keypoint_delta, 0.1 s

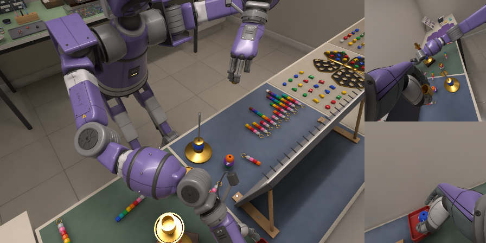R 163 590 118, 69 72 -4, 3 -8 -100, 36, tips 15 12 125, 15 82 126, 7 44 70, -10 41 62. L 144 380 532, 0 100 0, 36 0 93, 22, tips 15 -28 124, 24 -64 125, 6 -64 125, -11 -43 56. Base. Camera 666, -2 74 68, 100 3 0

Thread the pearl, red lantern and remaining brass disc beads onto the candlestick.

R468503531492499526507500518t500500500i500500500m500500503r500499503 L500500500494500486505500514t500490498i499505499m501505498r500500500
